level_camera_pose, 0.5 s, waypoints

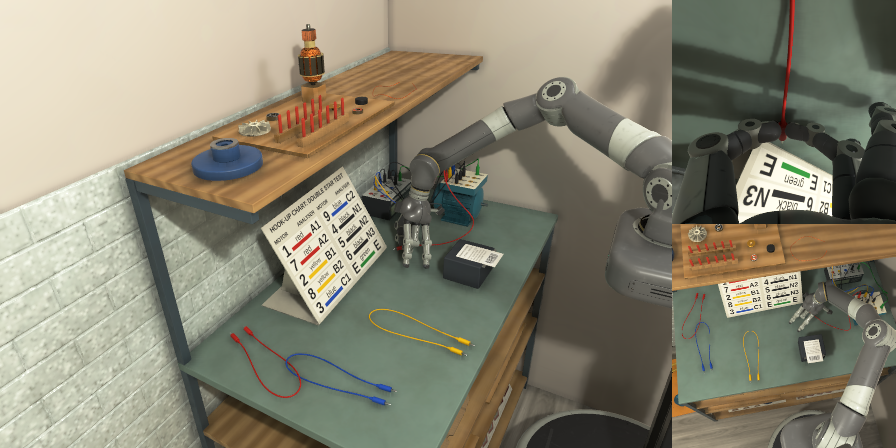R 162 892 1394, -27 96 -13, 25 -6 -97, 4, tips 0 -16 157, 30 113 166, 0 11 160, -30 103 172. Base. Camera 910, -3 49 87, 100 6 0
R540723598473596487525494403004t500500500i500500500m500500500r500500500 B500500500

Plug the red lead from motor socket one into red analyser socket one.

R546708608457590503464486408000t500510494i500485509m500482488r500491505
